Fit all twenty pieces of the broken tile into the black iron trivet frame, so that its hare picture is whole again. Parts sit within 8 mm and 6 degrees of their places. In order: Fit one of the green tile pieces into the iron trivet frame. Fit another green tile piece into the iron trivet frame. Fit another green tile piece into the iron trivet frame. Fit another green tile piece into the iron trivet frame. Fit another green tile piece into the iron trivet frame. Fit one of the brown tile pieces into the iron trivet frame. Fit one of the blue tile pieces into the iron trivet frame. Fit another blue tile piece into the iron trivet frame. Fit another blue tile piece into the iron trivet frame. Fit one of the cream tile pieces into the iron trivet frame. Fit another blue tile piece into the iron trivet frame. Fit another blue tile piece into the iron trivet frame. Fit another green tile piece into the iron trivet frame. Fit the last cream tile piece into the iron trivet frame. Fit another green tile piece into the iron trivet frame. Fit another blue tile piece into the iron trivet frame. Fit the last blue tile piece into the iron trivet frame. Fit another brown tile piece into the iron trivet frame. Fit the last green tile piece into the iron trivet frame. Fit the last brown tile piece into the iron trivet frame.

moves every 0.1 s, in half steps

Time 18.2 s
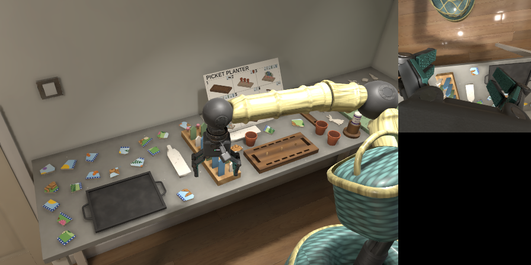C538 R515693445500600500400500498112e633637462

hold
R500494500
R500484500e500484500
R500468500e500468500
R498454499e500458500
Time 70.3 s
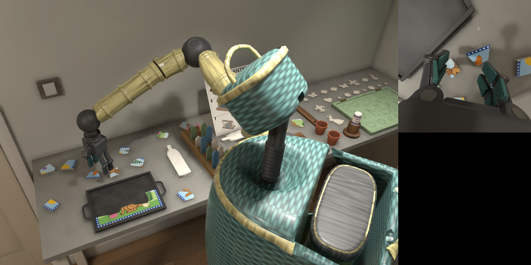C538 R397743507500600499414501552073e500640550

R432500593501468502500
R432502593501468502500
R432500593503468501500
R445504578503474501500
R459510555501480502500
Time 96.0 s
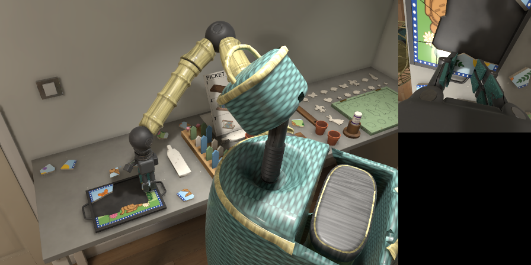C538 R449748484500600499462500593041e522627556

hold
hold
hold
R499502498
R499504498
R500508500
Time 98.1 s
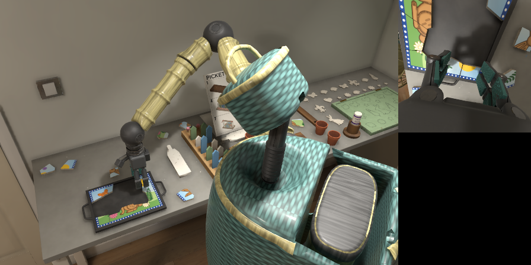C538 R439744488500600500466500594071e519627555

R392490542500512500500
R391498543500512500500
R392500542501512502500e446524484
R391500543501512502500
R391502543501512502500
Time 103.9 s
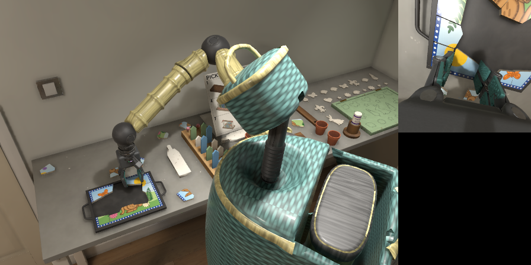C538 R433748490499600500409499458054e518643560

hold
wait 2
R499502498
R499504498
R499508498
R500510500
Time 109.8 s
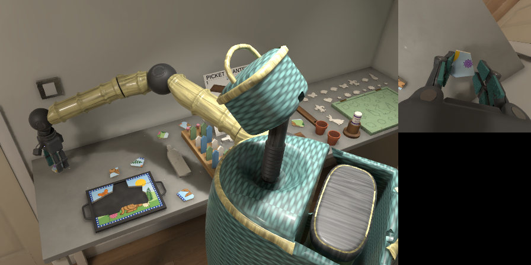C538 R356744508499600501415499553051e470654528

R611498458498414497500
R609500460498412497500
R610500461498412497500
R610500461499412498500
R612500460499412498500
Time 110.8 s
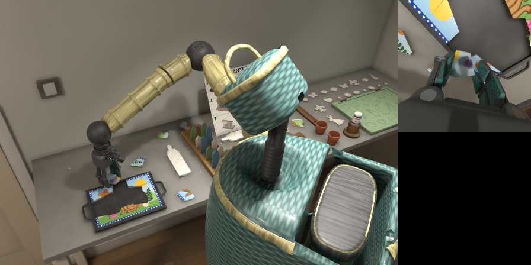C538 R415744486499600500452500412051e505646555

R608512462501412497500
R591520468501428497500
R566524474501446497500
R537518484499468498500e510518508
R513508494499488498500
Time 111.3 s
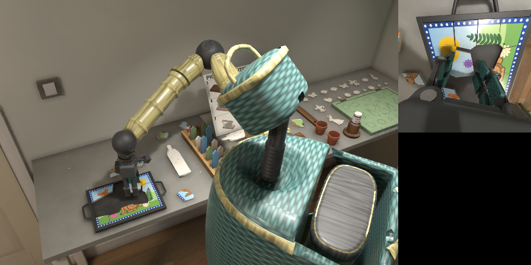C538 R435748478499600500508500400051e513648560

hold
hold
hold
R500502500
R499504498
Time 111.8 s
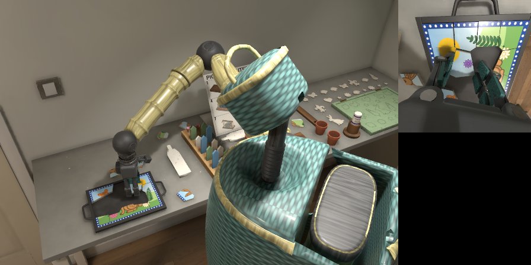C538 R436748478500600500509500400051e513649560

R499506498
R501510497
R502508499
R502504503
R503500505
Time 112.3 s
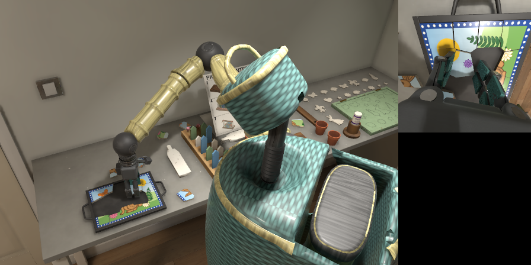C538 R436750479500600500509500400051e512649560

hold
hold
hold
R499500498500500500510
R501496497500502500512
R502484485
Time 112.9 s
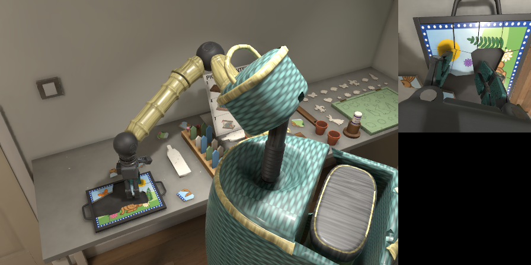C538 R436750479500600500508500400064e513649560

R505472466500504500504
R510468435500508500500
R512470408500512500503
R514476396500514500500
R514480396500514500500
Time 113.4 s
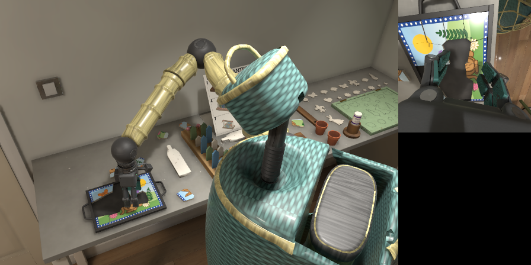C538 R438743463500600500501500400071e502643552

R517484396499512498500e430482447
R515484397499512498500e432484446
R512488413500512500500e442486451
R508490436500508500500e458490462
R505494466
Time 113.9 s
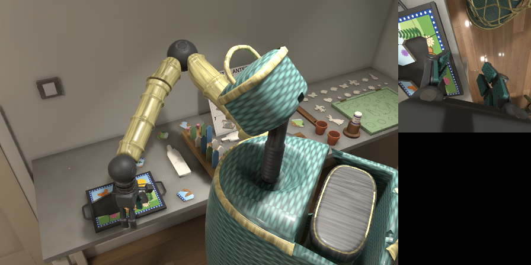C538 R442739437500600501490501401071e486638538

hold
hold
hold
B500500499
B500500493
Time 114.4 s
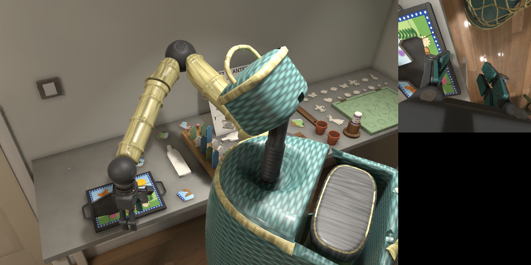C538 R442739435500600500489500401071e485638538

B499500481
R501498502500502500500 B497500466
R504498502 B495500453
B494500444
B494500437
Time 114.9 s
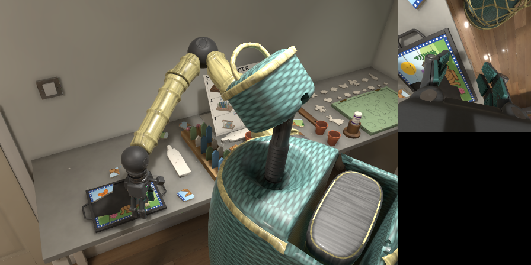C538 R452739450500600500474500403071e509638545

R500500500 B493500431
B493501427
B493501428
B494501431
B495501438
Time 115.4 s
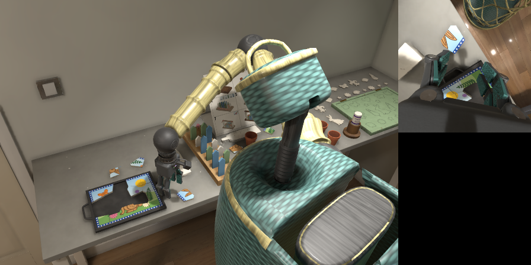C538 R476739472500600500449500414071e556638549

B495501446
B496501455
B498500468
R496500500 B499500482
R494502499500500500500
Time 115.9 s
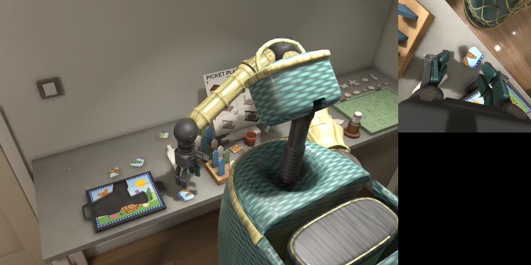C538 R490739482500600500438500422071e581638546

hold
hold
hold
R511476510500504500500 B500500500
R522450522500510500500
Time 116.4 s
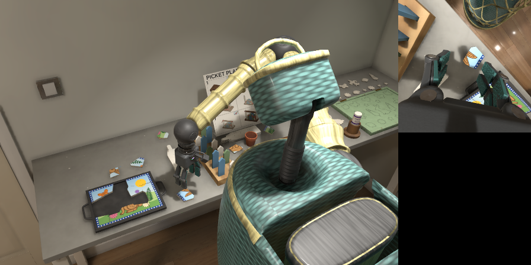C538 R491737482500600500437500423071e583637546

R535424533500514500500
R546414543500516500500
R555424555500522500500
R564446564500526500500
R575472574501530498500
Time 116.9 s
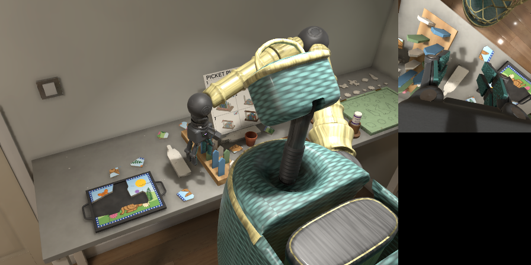C538 R504718495499600500424499435071e609628544

R580492581499532497500e620520493
R584500583499534497500e622530490
R585502585501534498500
R586500583503534499500
R584500583501534498500
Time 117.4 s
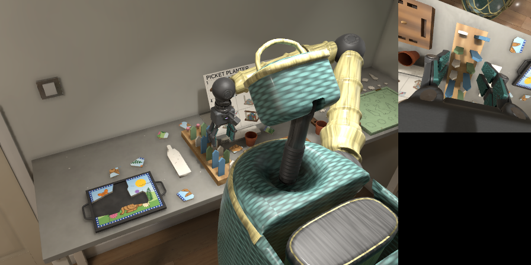C538 R526717517499600500408499462071e642635540

R585502585501536498500
R584502587501534498500
R583510584501534498500e592542468
R582522582501534498500
R580534581503532499500
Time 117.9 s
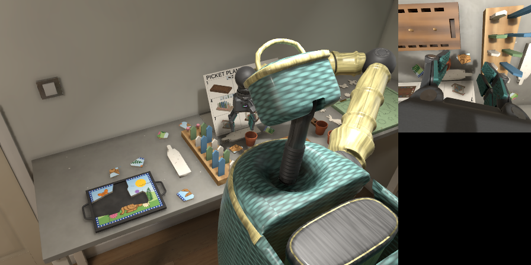C538 R549719540499600499400499493071e668645531

R578540580503532499500
R579544578501532498500
R579544578501532498500
R578546580501532498500
R577546579501532498500
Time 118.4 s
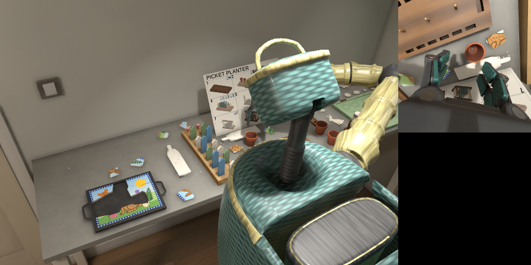C538 R571731561499600499403499523071e683656523

R576552576503530499500e533538479
R570556571503528499500e526538484
R555554555501522498500
R537544537501516498500
R517526520
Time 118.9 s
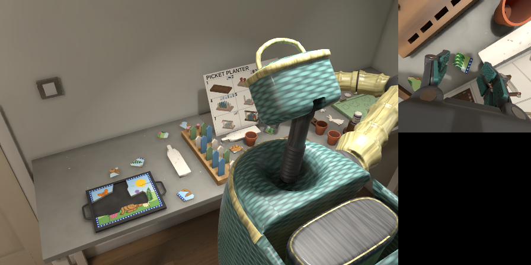C538 R587744578499600499410500544071e689664519

R504508504503502499500
hold
R498498499
hold
hold
